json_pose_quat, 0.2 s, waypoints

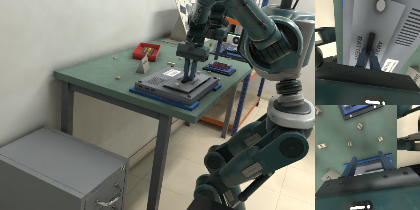R 282 -61 103, 1 0 -100, -97 23 -1, 63. L 314 159 62, -1 0 -100, 98 -18 -1, 13. Base. Camera 115 1403 461, 22 -89 -39, -95 -29 12
{"right": {"position": [0.282, -0.061, 0.103], "rotation": [0.003, -0.620, 0.784, -0.003], "gripper": 0.063}, "left": {"position": [0.314, 0.159, 0.062], "rotation": [0.000, -0.769, -0.639, 0.004], "gripper": 0.013}, "base": [0.000, 0.000, 0.000]}

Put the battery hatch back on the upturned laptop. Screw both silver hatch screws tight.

{"left": {"position": [0.313, 0.158, 0.058], "rotation": [0.002, -0.769, -0.639, 0.007], "gripper": 0.000}}
